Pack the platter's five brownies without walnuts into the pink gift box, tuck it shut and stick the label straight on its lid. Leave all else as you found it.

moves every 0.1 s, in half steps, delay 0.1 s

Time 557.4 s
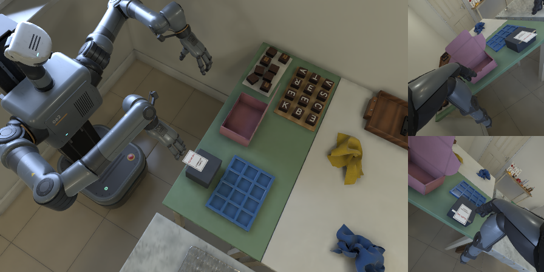C564 R472754361500600501584500446096t517487622i529606624m506607625r482607621e396710303 L494744447499600500416500554096t517513622i529394623m506393625r482393621e413735516

hold
B500500498
B500500493
B500500486
B500500478
R499500498 B500500471
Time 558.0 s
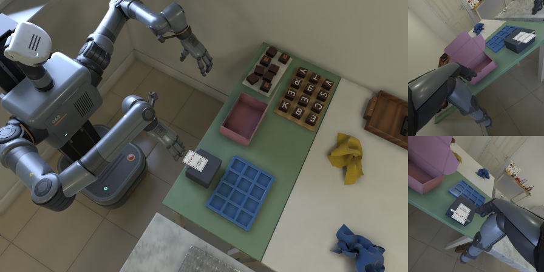C564 R470754358500600501583500444096t517487622i529606624m506607625r482607621e392710302 L495744443499600500418500557096t517513622i529394623m506393625r482393621e417735514

L499500498 B500500465
R499500498 L499500498 B500500459
B500500454
L499498498 B500500448
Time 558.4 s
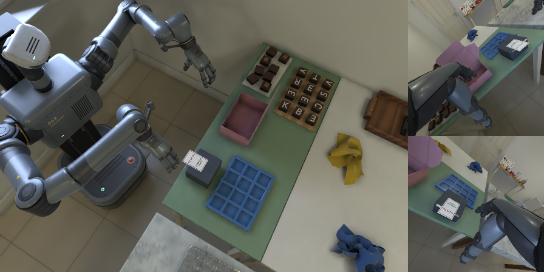C564 R464754345500600501576500435096t517487622i529606624m506607625r482607621e379710298 L498745427499600500424500566096t517513622i529394623m506393625r482393621e430735506

R498500499 L499498498 B500500443
L499500498 B500500438
L499500498 B500500434
B500500429
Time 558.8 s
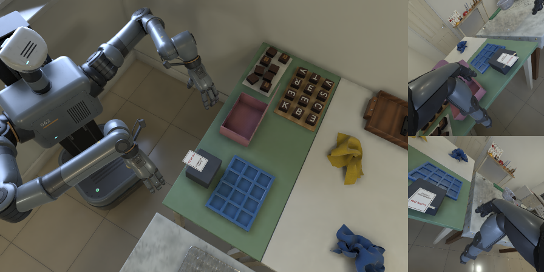C564 R451754326500600501563500423096t517487622i529606624m506607625r482607621e358710295 L500745401499600500437500578096t517513622i529394623m506393625r482393621e447735490

R499500498 B500500425
B500500422
B500500420
B500500418
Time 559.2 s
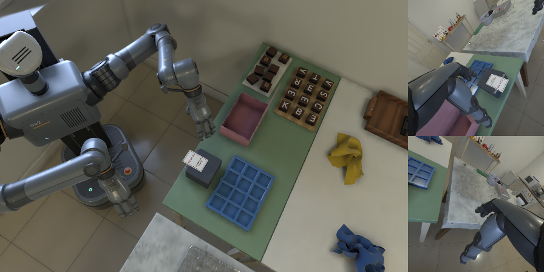C564 R430754306500600501544501410096t517487622i529606624m506607625r482607621e332710297 L494745367499600500457499590096t517513622i529394623m506393625r482393621e464735465

L498500499 B500500417
B500500416
B500500415
L500498500 B500500415
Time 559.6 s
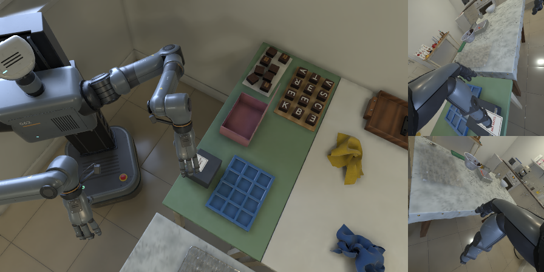C564 R402754290501600501520501402096t517487622i529606624m506607625r482607621e305710306 L480745333499600500481499598096t517513622i529394623m506393625r482393621e475735436

B500500416
B500500418
B500500420
B500500423
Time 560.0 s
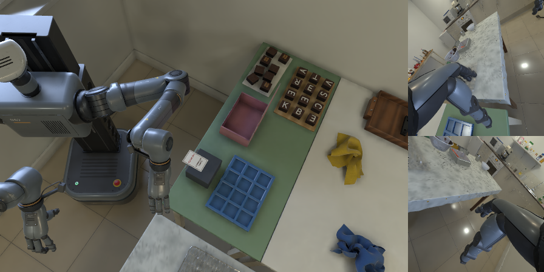C564 R372754281501600501495501400096t517487622i529606624m506607625r482607621e281710321 L457744304500600501506499600096t517513622i529394623m506393625r482393621e478735404

B500500426
L501500502 B500500430
B500500434
B500500439
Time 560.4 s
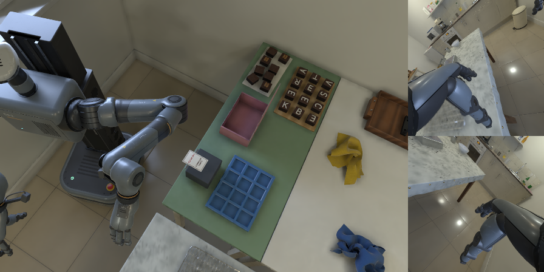C564 R343754280501600500473501404096t517487622i529606624m506607625r482607621e264710339 L432744283500600501528499596096t517513622i529394623m506393625r482393621e475735378

B500500444
B500500449
B500500455
R502498501 L502500501 B500500461
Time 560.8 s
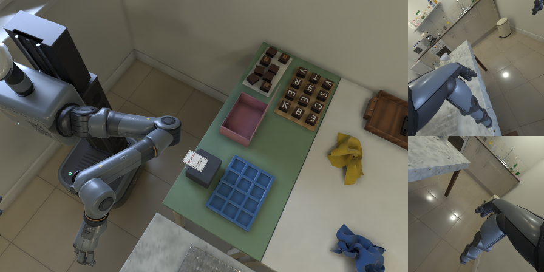C564 R322754284501600500457501410096t517487622i529606624m506607625r482607621e255710354 L410744272500600501544499590096t517513622i529394623m506393625r482393621e469735359

B500500468
B500500473
B500500480
B500500487
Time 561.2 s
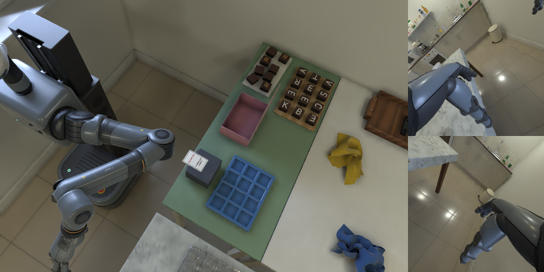C564 R311754288501600500449500414096t517487622i529606624m506607625r482607621e251710362 L397745267500600501552499585096t517513622i529394623m506393625r482393621e464735349

R502500499 L502500501
B496500499
R502500499 B487500501
B475500501
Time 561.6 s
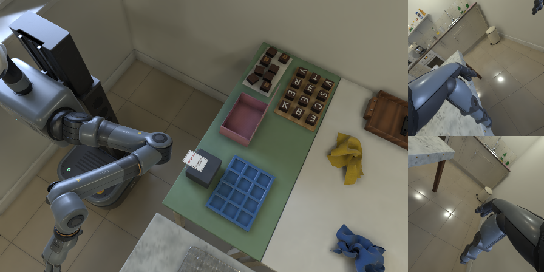C564 R310755289501600500447501415096t517487622i529606623m506607625r482607621e252710365 L395745267500600501553499585096t517513622i529394623m506393625r482393621e465736350

B464500501
B455500501
B447500500
B440500500
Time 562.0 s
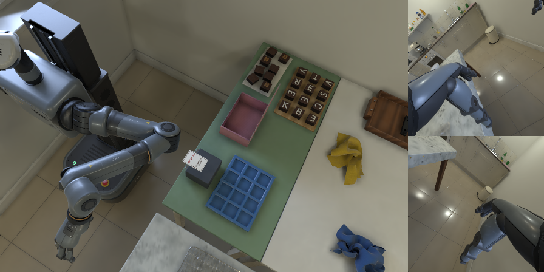C564 R319754303501600500448501415096t517487622i529606623m506607625r482607621e262710381 L405745282500600501553499585096t517513622i529394623m506393625r482393621e475736367

B437500500
B436500501
B436500501
B439500500
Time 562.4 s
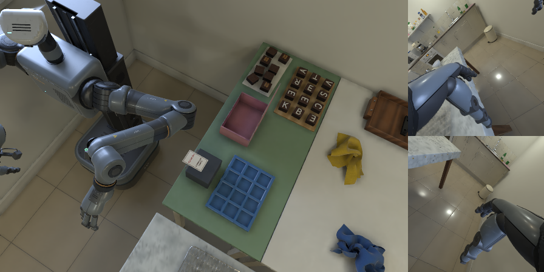C564 R334754327501600500448500415096t517487622i529606623m506607625r482607621e277710405 L420744306500600501553500585096t517513622i529394623m506393625r482393621e490736391

B444500500
B452500500
B461500500
B472500500
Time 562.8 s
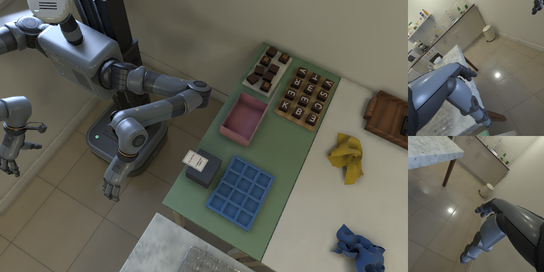C564 R346754348501600500448500415096t517487622i529606623m506607625r482607621e288710424 L432744326500600500553500585096t517513622i529394623m506393625r482393621e501736409

B482500500
B493500501
B500500504
B501500511
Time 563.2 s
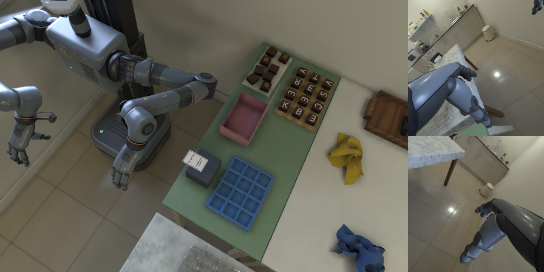C564 R350754353501600500448500415096t517487622i529606623m506607625r482607621e291710427 L436744332500600500553500585096t517513622i529394623m506393625r482393621e504736414

B500500519
B500500527
R505498503 L505498503 B500500534
B500500540
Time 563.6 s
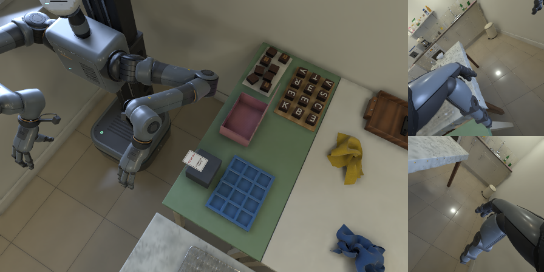C564 R357754350501600500453500412096t517487622i529606623m506607625r482607621e294710420 L444744334500600501548500588096t517513622i529394623m506393625r482393621e508736422

L500500500 B500500546
B500500552
B500500558
B500500562
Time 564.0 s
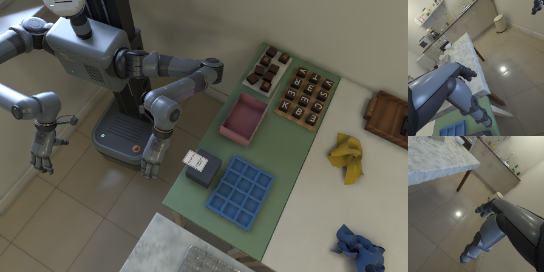C564 R375754346501600500467501406096t517487622i529606623m506607625r482607621e304710405 L464744343500600501534499594096t517513622i529394623m506393625r482393621e514736440

R502500499 B500500566
L501500502 B500500572
B500500576
B500500578
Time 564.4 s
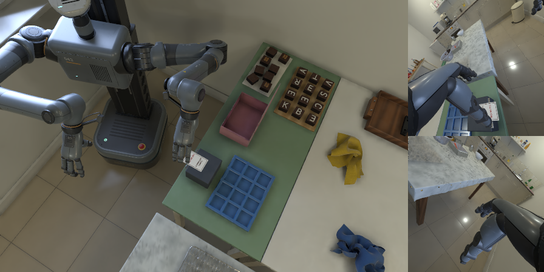C564 R402755345501600500487501401096t517487622i529606623m506607625r482607621e320710387 L489745361500600501514499599096t517513622i529394623m506393625r482393621e518736467

B500500581
B500500582
B500500583
B500500585
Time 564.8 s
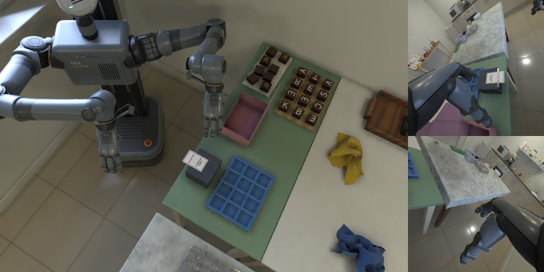C564 R433754351501600501511501401096t517487622i529606623m506607625r482607621e343710372 L513745387499600500490499599096t517513622i529394623m506393625r482393621e515736498

B500500584
B500500583
B500500582
B500500580
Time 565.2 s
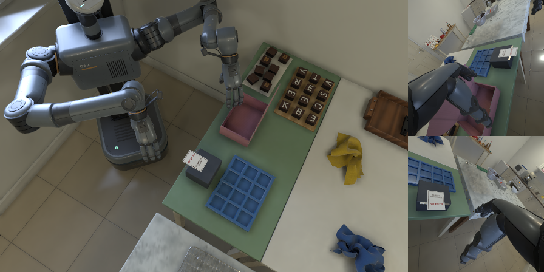C564 R462754365500600501536501407096t517487622i529606623m506607625r482607621e370710362 L530745420499600500465499594096t517513622i529394623m506393625r482393621e504736528

B500500576
B500500573
B500500569
B500500564
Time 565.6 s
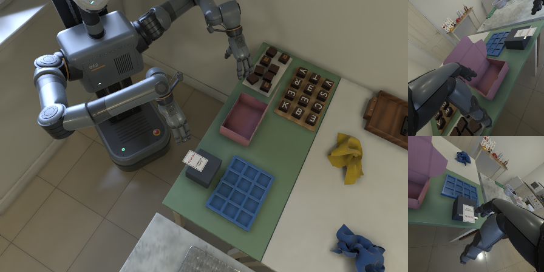C564 R484754383500600501557501418096t517487622i529606623m506607625r482607621e395710360 L538745453499600500444500583096t517513622i529394623m506393625r482393621e489736551

B500500559
B500500554
L499498498 B500500549
B500500542
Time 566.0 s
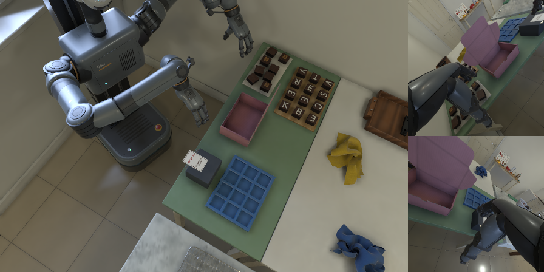C564 R499754401500600501570500429096t517487622i529606623m506607625r482607621e414710362 L539745479499600500430500572096t517513622i529394623m506393625r482393621e474736566

B500500535
R498500499 L499500498 B500500528
B500500522
R499500498 L499500498 B500500514
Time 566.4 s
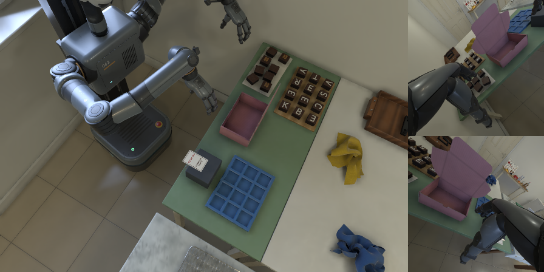C564 R505754412500600501577500436096t517487622i529606623m506607625r482607621e424710364 L538744494499600500423500564096t517513622i529394623m506393625r482393621e465736573

R499500496 L501500496 B500500507
hold
hold
hold
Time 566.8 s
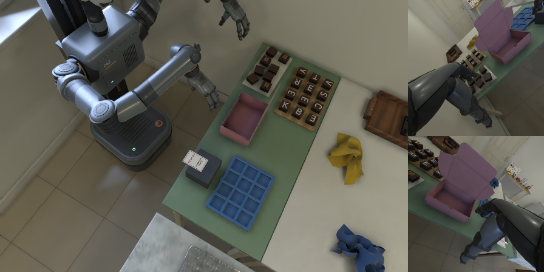C564 R506754414500600501578500438096t517487622i529606623m506607625r482607621e425710364 L537744496499600500422500563096t517513622i529394623m506393625r482393621e464736574

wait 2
R501500502502500499500
R502502506508502498500
R503504512513506496500e497502497
R508506519521510494500e496504495
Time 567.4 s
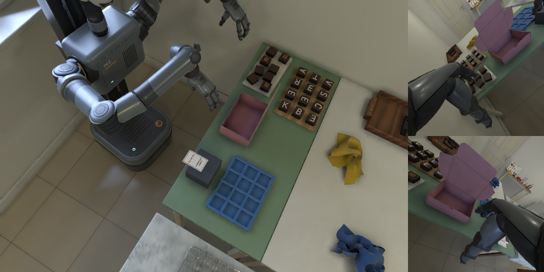C564 R506755415501600505578502437096t517487622i529606623m506607625r482607621e424710364 L537744496499600500422500563096t517513622i529394623m506393625r482393621e464736574

R509506524529512492500e496506493
R511506530536516489500e493506492
R512504534545520489500e491506490
R513502538552524491500e490510488
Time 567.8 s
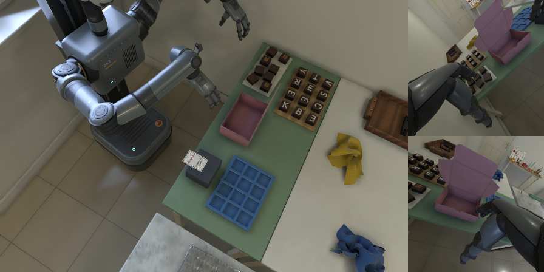C564 R509756422510596528571513430096t517487622i529606623m506607625r482607621e423712362 L537745496499600500422499563096t517513622i529394623m506393625r482393621e464736574

R514496542558528491500e490514486
R517492545567532493500e492518488
R517484543572536496500e487518483
R517476537579542500500e487518485
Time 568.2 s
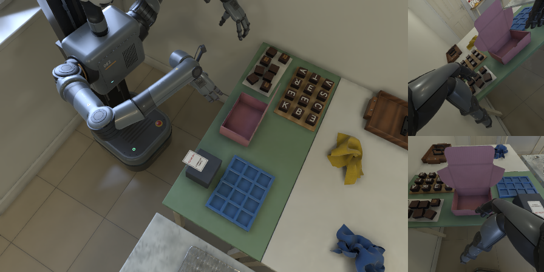C564 R513754432526573564556542429096t517487622i529606623m506607625r482607621e421715359 L537744496499600500422500563096t517513622i529394623m506393625r482393621e464735574

R520468532587546504500e485518484
R523462522592550508500e485520484
R526454511596552513500e482520482
R527452498601554518500e483520484
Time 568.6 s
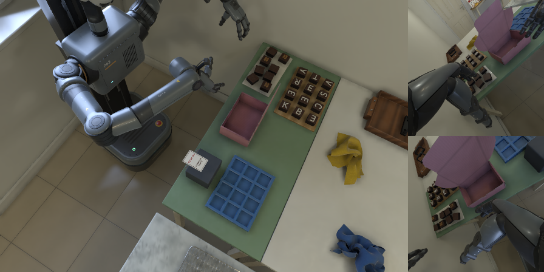C564 R519744439552523582531584456096t517487622i529606623m506607625r482607621e418719356 L537744496499600500422500563096t517513622i529394623m506393625r482393621e464735574

R528450483607554523500e480522483
R530450468610552526500e478524482
R531454456612552527500e478520483
R531460441613550529500e481522487
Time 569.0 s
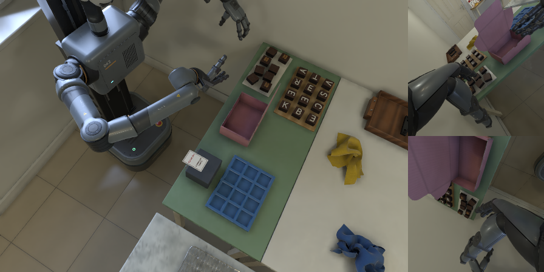C564 R527732433582477552510596527096t517487622i529606623m506607625r482607621e414723352 L537745496499600500422500563096t517513622i529394623m506393625r482393621e464736574

R529468429615546529500e479526485
R528474417619544528500
R523484410618542526500
R520492404615540522500e478516488
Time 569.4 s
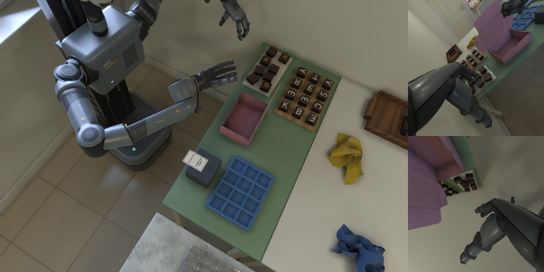C564 R534725414597475494516543589096t517487622i529606623m506607625r482607621e409728349 L537745496499600500422499563096t517513622i529394623m506393625r482393621e464736574

R514500400613538517500e478520488
R508506400608534512500e478520490 Le499496502
R504512399602534507500e478518490
R500518402597532503500e481514491
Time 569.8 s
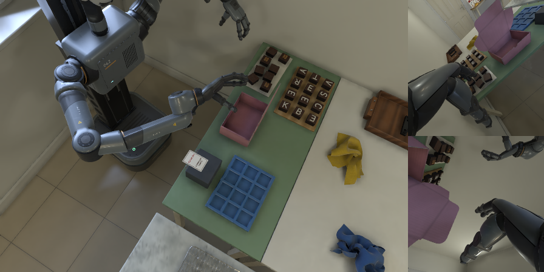C564 R536727390591508459541467585096t517487622i529606623m506607625r482607621e404732347 L537745496499600500422500563096t517513622i529394623m506393625r482393621e464735574

R497520405591532498500e485512492
R492522411584532494500e484510494
R488526416574530491500e488512495
R486526423564528490500e486514496
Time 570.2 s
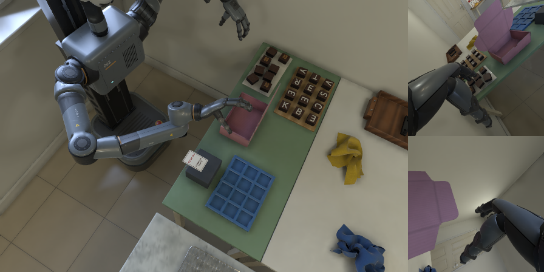C564 R534733369581536453554423534096t517487622i529606623m506607625r482607621e400734346 L537745496499600500422500563096t517513622i529394623m506393625r482393621e464735574

R484524432555524490500e486508496
R485522442547522490500e491504497
R485518450539520491500e493508498
R486516460529516492500e493504498
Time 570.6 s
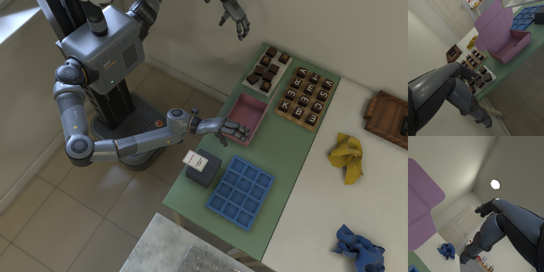C564 R530739355576548455549413491096t517487622i529606623m506607625r482607621e397736345 L537745496499600500422499563096t517513622i529394623m506393625r482393621e464735574

R490512472521512494500e496504499
R493508483513508496500e500504500
R498504492506504498500
R499500498502502499500
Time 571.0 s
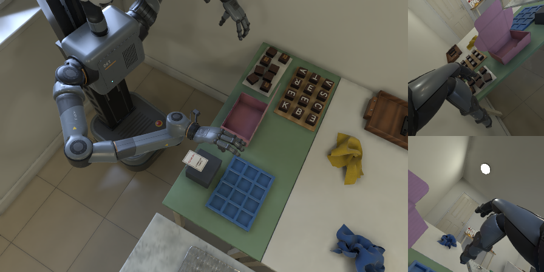C564 R527741349575551457544414474096t517487622i529606623m506607625r482607621e397737345 L537744496499600500422500563096t517513622i529394623m506393625r482393621e464735574

hold
hold
hold
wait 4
Lm500512501r501507501
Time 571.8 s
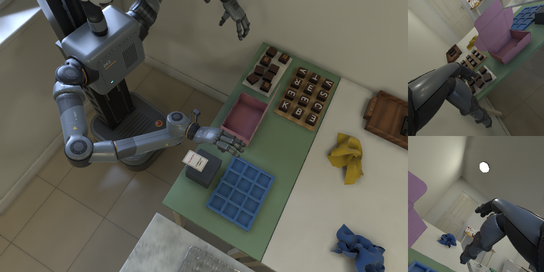C564 R528741349574551456543414474096t517487622i529606623m506607625r482607621e397737345 L537744496499600500422500563096t517513622i529394623m506393625r482393621e464735574

Lm500543489r503532498
Li500501500m500559465r505561475
Lm500545456r504557450
Lm500521466r502532453
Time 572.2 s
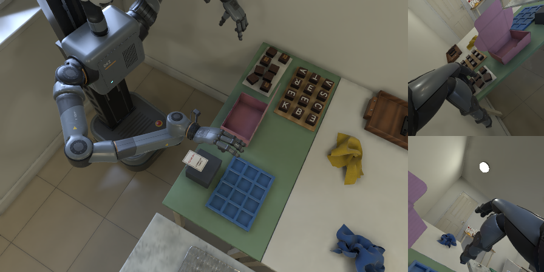C564 R528741349574551456543414474096t517487622i529606623m506607625r482607621e397737345 L537744496499600500422500563073t517513622i529395624m506451594r487453597e464735574

hold
Lm500502493r500501492
Lm500500495r500500495
L505508494t500495501i499510501r500499496e507508496
